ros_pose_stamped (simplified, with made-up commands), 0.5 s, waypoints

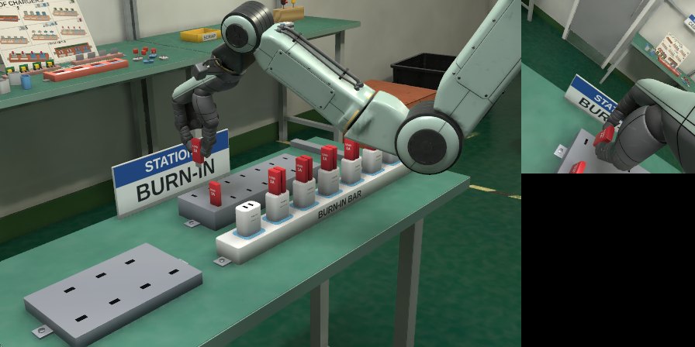R 702 26 150, 1 0 -100, 94 -33 1, 8, tips 19 36 148, 21 73 150, 9 52 78, -14 50 71. Camera 119 976 540, 40 -84 -38, -91 -42 -3
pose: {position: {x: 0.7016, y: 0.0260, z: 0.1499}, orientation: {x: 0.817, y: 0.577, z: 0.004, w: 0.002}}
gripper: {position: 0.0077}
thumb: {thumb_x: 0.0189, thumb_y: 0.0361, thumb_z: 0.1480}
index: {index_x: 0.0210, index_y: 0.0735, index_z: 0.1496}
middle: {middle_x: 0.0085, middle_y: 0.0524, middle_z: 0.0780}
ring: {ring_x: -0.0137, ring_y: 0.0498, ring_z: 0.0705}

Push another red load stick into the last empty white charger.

pose: {position: {x: 0.6010, y: 0.0758, z: 0.1527}, orientation: {x: 0.824, y: 0.566, z: 0.000, w: 0.000}}
gripper: {position: 0.0000}
thumb: {thumb_x: 0.0203, thumb_y: 0.0511, thumb_z: 0.1434}
index: {index_x: 0.0231, index_y: 0.0592, index_z: 0.1448}
middle: {middle_x: 0.0085, middle_y: 0.0538, middle_z: 0.0759}
ring: {ring_x: -0.0137, ring_y: 0.0515, ring_z: 0.0669}
